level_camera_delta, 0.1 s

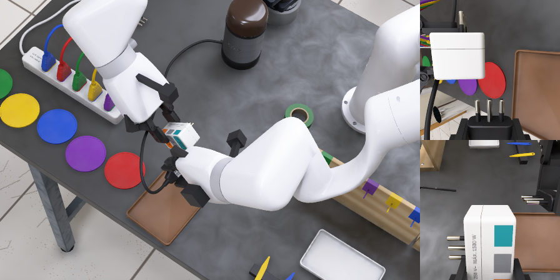R -10 1182 666, 57 71 -42, -59 0 -81, 34. L 22 1162 556, -52 74 43, 60 67 -44, 35. Camera 1313, 6 88 47, 100 -7 0

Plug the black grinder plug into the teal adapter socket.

R510503481499501500481 L493500496503501506480
